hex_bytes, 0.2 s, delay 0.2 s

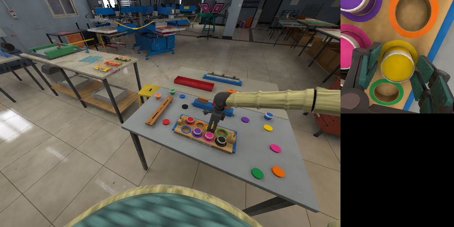R 288 627 531, 0 100 0, 43 0 90, 61. Base. Head 14 43. Camera 679, 0 69 73, 100 0 0

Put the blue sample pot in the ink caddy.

70A8D37858008008005C5800800800800800
